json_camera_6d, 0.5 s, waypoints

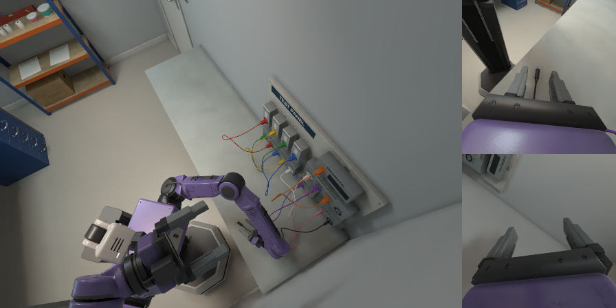R -38 145 439, 86 -42 28, -35 -90 -26, 94. L 68 356 1142, -63 -20 75, 59 -75 30, 44. Base. Camera 1235, -12 -45 -89
{"right": {"position": [-0.038, 0.145, 0.439], "rotation": [-0.363, -0.129, 0.923, -0.354, -0.897, -0.265], "gripper": 0.094}, "left": {"position": [0.068, 0.356, 1.142], "rotation": [-0.500, -0.635, -0.588, 0.594, -0.746, 0.301], "gripper": 0.044}, "base": [0.000, 0.000, 0.000]}

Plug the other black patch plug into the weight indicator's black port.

{"right": {"position": [-0.037, 0.145, 0.440], "rotation": [-0.363, -0.129, 0.923, -0.354, -0.897, -0.265], "gripper": 0.094}, "left": {"position": [0.052, 0.360, 1.183], "rotation": [-0.495, -0.642, -0.586, 0.607, -0.738, 0.295], "gripper": 0.025}, "base": [0.000, 0.000, 0.000]}
